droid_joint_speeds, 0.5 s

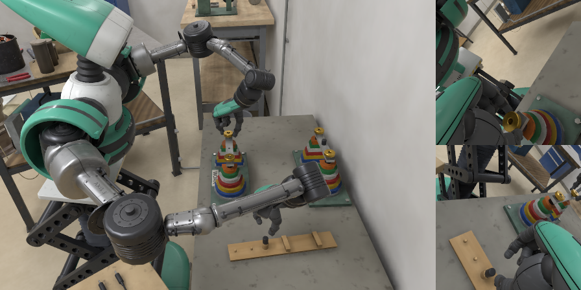R joints 91 53 -77 75 119 -101 -100, 501 -271 904, 0 0 -100, -59 81 0, 15, tips 15 26 124, 15 68 125, 6 43 74, -10 40 66, -21 39 59. L joints 117 18 -103 84 130 -113 -139, 421 62 963, 0 0 -100, 90 -44 0, 15, tips 16 -27 124, 15 -67 126, 6 -45 62, -10 -43 56, -22 -41 51. Torso joints 199. Base. Camera 423 -850 1531, -3 83 -56, 100 1 -5

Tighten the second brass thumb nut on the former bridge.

[0.01, 0.01, 0.01, 0.02, 0.00, -0.01, 0.01, 0.84, 0.000, 0.000, 0.000, 0.000, 0.000, 0.000, 0.000, 0.000, 0.000, 0.000, 0.000, 0.000, 0.000, 0.000, 0.000, 0.07, 0.42, -0.09, 0.17, 0.43, 0.71, 1.24, 0.75, -0.002, 0.015, 0.000, 0.000, -0.017, 0.001, 0.000, 0.004, 0.014, 0.001, 0.003, 0.013, 0.001, 0.002, 0.006, -0.005, 0.000, 0.000, 0.000]
